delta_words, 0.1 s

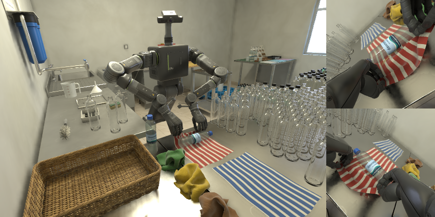R 65 541 929, 11 99 9, 70 -1 -71, 0, tips 17 51 119, 21 57 125, 4 56 124, -13 53 121, -28 55 110. L 207 592 1026, 1 100 -2, -45 2 89, 9, tips 17 -40 119, 21 -61 123, 4 -66 123, -13 -68 122, -28 -70 109. Base. Camera 604, -2 38 93, 100 4 0

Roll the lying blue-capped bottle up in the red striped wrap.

R right 0t502512494i499487495m500494498r500500500l500500500 L right 1 down 2 tipnear 1 open 1t499504502i500502501m500504501r500507500l500507500 B500500500
